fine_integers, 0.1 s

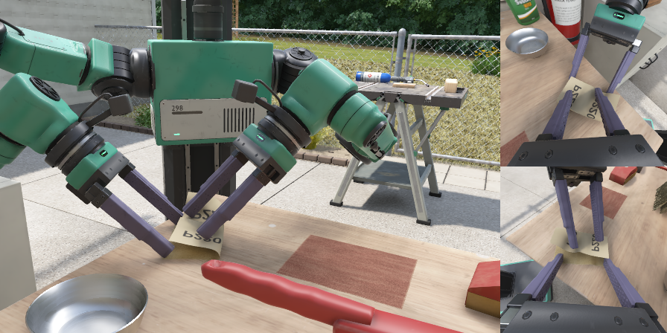R 483 -133 895, 20 69 -69, 96 -28 0, 80. L 496 -94 915, 4 -72 -69, -97 -20 15, 44. Camera 1002 -173 1143, -92 26 -30, 27 96 2
48297,-13293,89523,-20164,-15174,-8600,7983,49637,-9428,91467,19400,-14858,6820,4400

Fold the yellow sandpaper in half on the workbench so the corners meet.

48261,-13268,89234,-20187,-15200,-8558,7987,49907,-9803,91060,18437,-15120,5512,4400
